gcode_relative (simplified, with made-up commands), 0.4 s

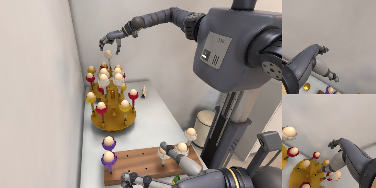R 477 -449 401, 31 -22 -93, 95 -3 32, 78, tips 15 0 125, 24 93 126, 6 94 125, -10 40 66, -22 39 60. L 478 322 407, 54 -83 -16, -84 -53 -10, 96, tips 15 12 123, 21 -106 124, 4 -106 125, -13 -107 122, -28 -104 102. Base. Camera 554 507 691, -24 -81 -53, -96 26 3

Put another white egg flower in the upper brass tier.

T1 G91 G1 X9.8 Y93.4 Z9.8 A0.2 B-0.7 C12.5 S77.7
